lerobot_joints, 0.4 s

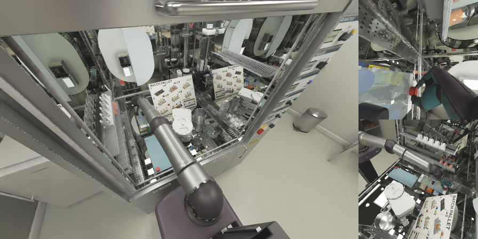R joints -7 86 -7 14 20 25 -67, 926 92 112, 53 -38 -76, 63 77 6, 10, tips 16 28 124, 15 60 126, 6 45 63, -10 43 56, -22 42 50. Torso joints 747. Base. Camera 18 121 784, 63 -29 -72, -42 -91 0
{"j1.pos": -7.0, "j2.pos": 86.3, "j3.pos": -7.3, "j4.pos": 14.0, "j5.pos": 19.7, "j6.pos": 25.1, "j7.pos": -67.0, "grip.pos": 10, "thumb_x.pos": 15.7, "thumb_y.pos": 28.0, "thumb_z.pos": 124.3, "index_x.pos": 15.5, "index_y.pos": 60.2, "index_z.pos": 125.8, "middle_x.pos": 6.4, "middle_y.pos": 44.9, "middle_z.pos": 62.6, "ring_x.pos": -9.9, "ring_y.pos": 43.3, "ring_z.pos": 55.6, "little_x.pos": -22.0, "little_y.pos": 41.8, "little_z.pos": 50.5, "t1.pos": 747.4, "forward.pos": 0.0, "left.pos": 0.0, "turn_left.pos": 0.0}

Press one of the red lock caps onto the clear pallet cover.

{"j1.pos": -7.0, "j2.pos": 86.4, "j3.pos": -7.4, "j4.pos": 13.7, "j5.pos": 19.6, "j6.pos": 25.2, "j7.pos": -66.8, "grip.pos": 0, "thumb_x.pos": 16.2, "thumb_y.pos": 32.9, "thumb_z.pos": 123.3, "index_x.pos": 16.5, "index_y.pos": 55.2, "index_z.pos": 124.8, "middle_x.pos": 6.3, "middle_y.pos": 45.1, "middle_z.pos": 63.3, "ring_x.pos": -10.0, "ring_y.pos": 43.6, "ring_z.pos": 55.5, "little_x.pos": -21.6, "little_y.pos": 41.8, "little_z.pos": 50.5, "t1.pos": 747.6, "forward.pos": -0.1, "left.pos": -0.2, "turn_left.pos": 0.0}
